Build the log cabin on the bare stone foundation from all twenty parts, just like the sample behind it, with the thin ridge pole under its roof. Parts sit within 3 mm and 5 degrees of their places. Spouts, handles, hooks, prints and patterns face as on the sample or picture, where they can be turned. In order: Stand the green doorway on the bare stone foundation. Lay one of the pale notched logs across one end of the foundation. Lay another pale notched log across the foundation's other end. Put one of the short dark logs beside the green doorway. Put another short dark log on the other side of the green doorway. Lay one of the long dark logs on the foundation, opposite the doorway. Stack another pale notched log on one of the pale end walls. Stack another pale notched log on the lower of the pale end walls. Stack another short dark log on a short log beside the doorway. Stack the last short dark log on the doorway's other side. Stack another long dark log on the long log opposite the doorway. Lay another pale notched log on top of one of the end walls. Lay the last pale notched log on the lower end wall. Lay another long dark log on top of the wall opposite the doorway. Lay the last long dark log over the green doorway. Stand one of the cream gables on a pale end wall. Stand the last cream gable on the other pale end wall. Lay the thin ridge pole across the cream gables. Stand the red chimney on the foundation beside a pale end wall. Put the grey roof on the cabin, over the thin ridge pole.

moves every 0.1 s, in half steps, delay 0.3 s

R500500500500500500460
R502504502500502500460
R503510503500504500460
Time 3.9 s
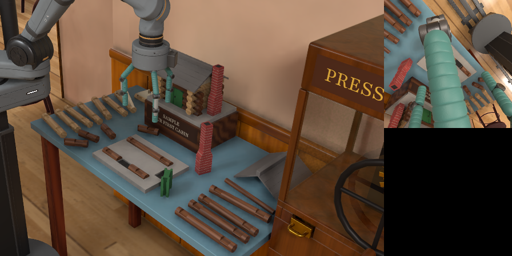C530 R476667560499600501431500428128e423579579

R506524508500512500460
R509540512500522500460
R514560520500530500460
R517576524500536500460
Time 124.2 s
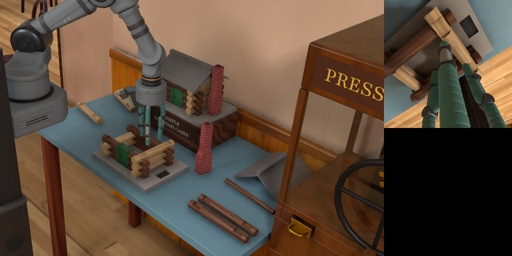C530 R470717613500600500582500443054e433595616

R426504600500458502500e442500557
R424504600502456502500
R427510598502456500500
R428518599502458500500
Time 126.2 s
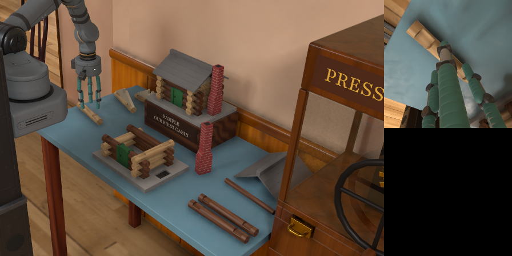C530 R407737696500600498579501561054e392613669

R502536500
R500528500
R500520500
R500512500
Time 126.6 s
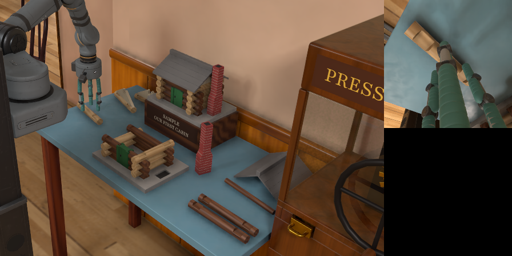C530 R407741696500600499579501561054e393616670

R500506500
hold
hold
R500500500500500500475
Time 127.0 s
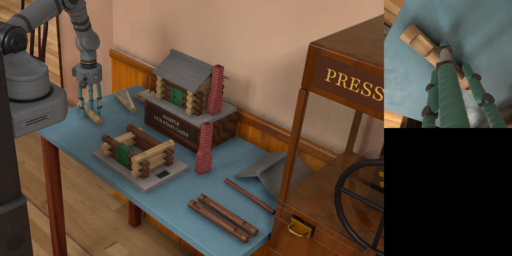C530 R407746696500600499579501561054e394620671

hold
hold
hold
hold
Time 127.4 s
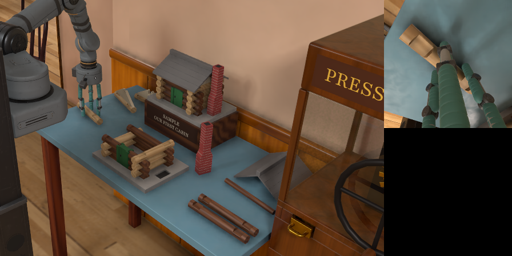C530 R407746696500600499579501561047e394620671

hold
hold
hold
hold
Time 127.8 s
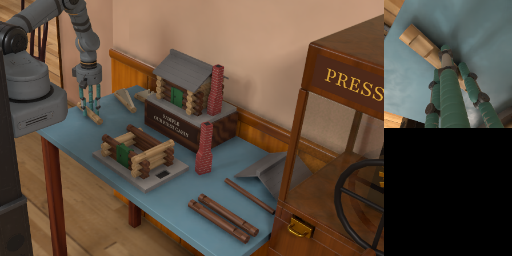C530 R408746696500600499579501561039e394620672

R500492500
R500482498500502500500
R509468486500508500500
R520458468500518502500
R535448444500534502500
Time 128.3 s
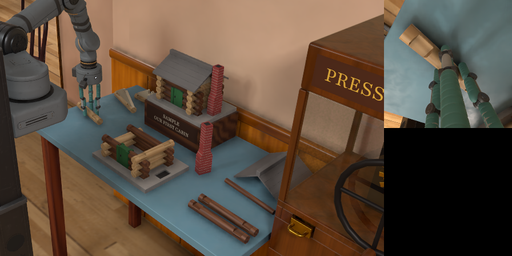C530 R408745696500600499579500561039e394619671

R548446425500546500500e524450440
R555446412498552500500
R556448408498556500500
R558452407498558502500
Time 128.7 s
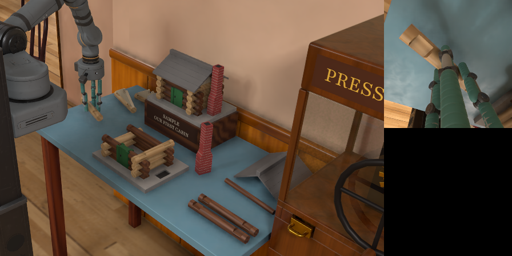C530 R413735688500600500589500545039e398608661

R560456405498560502500
R561460401498560502500
R562464399498560500500
R562476399498562500500
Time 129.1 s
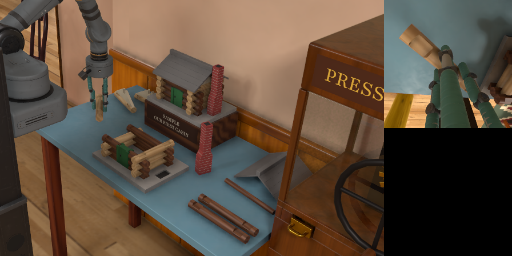C530 R423725671500600500599500510039e403600650

R561492401498562502500e540494439
R560508405498558502500
R555516412498552500500
R539518437498538500500
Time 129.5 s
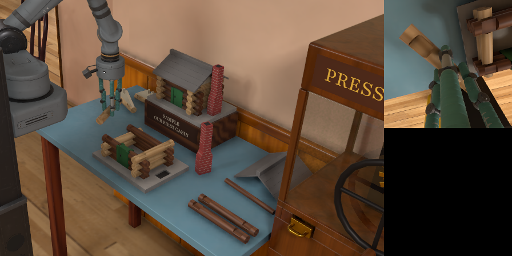C530 R436718650499600500594501466039e411592636

R522516464498522500500
R509508488498508500500
R502502498498502500500
hold
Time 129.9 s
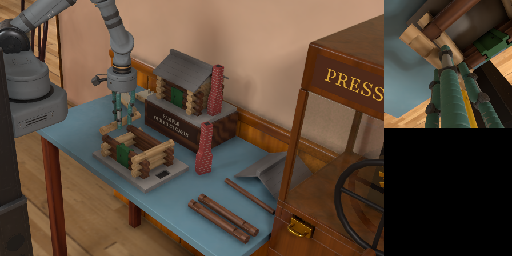C530 R448721631498600500573502432039e422595625

R500500500
R500502500
R500514500
R500526500
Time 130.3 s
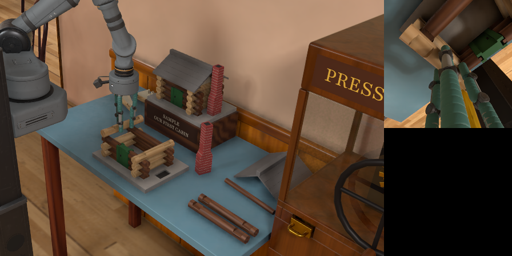C530 R449722630498600499572501430039e423595625

R500528500
R500522500
R498516500
R500512500
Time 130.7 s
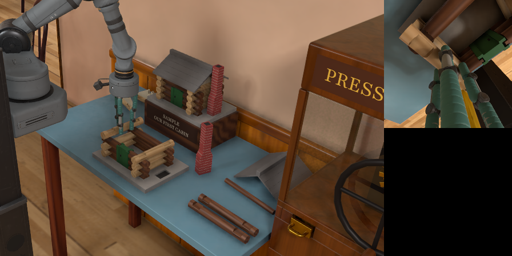C530 R449725630498600499572501430039e425599625

hold
hold
R500502500500500500500
hold
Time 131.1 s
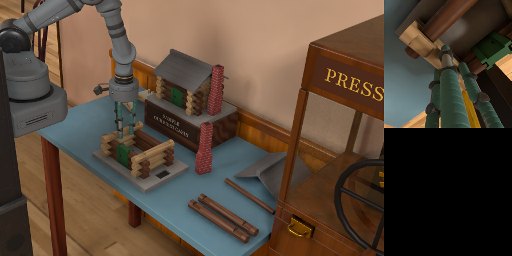C530 R449729630498600499572501431039e426600626

hold
R500502500500500500515
hold
hold
R500500500
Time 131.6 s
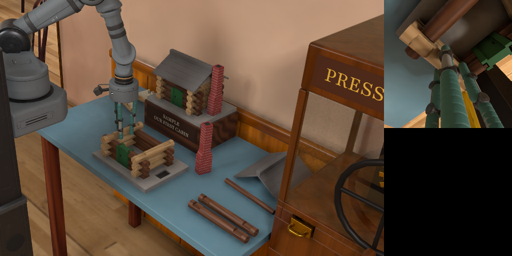C530 R449729630499600500572501431039e426600626

hold
hold
hold
hold
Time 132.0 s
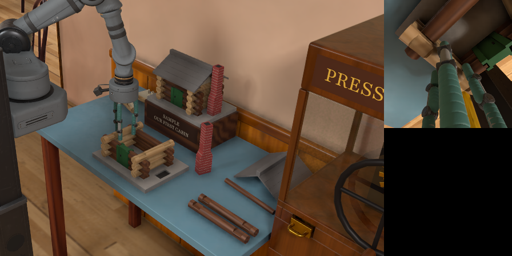C530 R449729630499600499572501431054e426601626

R500492500
R500482498
R503466497500502500500
R510454490500506500500
R531454470500516500500
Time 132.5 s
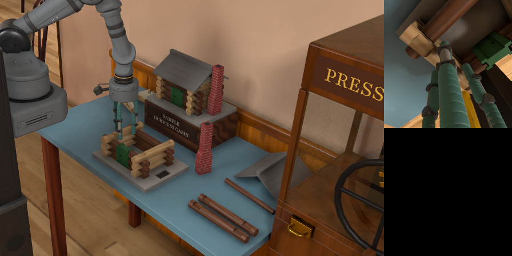C530 R449728630499600499572501431054e426600626

R555462447500528500500
R573474430500536502500
R581484422500540502500e543508456
R584490419500542500500
